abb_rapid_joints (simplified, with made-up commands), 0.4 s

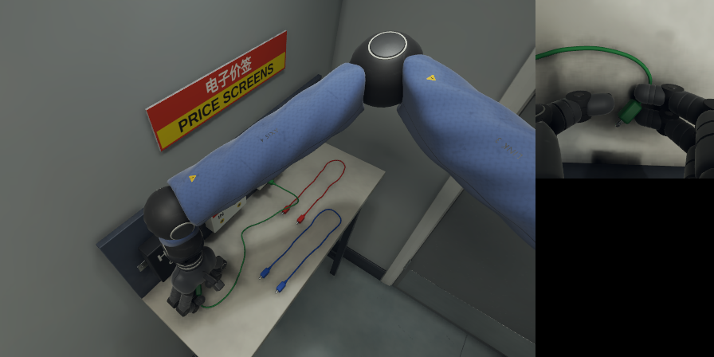R joints 100 20 -115 99 -67 6 73, 756 -31 823, 0 0 -100, -8 100 0, 21, tips 0 -23 159, 15 19 158, -15 23 160. Torso joints 660. Camera 428 76 1597, 46 -48 -75, -73 -69 0
MoveAbsJ [100.0,20.4,-115.0,98.7,-67.3,5.8,73.0], v10, fine, tool0;
g_MoveTo 21.3;
Set_thumb [0.0,-22.9,158.6];
Set_index [15.2,19.4,158.2];
Set_middle [-15.2,22.5,160.4];
Set_torso [659.7];

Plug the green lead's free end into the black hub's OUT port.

MoveAbsJ [100.4,20.5,-114.8,98.9,-67.8,6.1,73.1], v20, fine, tool0;
g_MoveTo 25.6;
Set_thumb [0.0,-22.2,158.6];
Set_index [15.2,29.3,162.1];
Set_middle [-15.2,21.8,159.6];
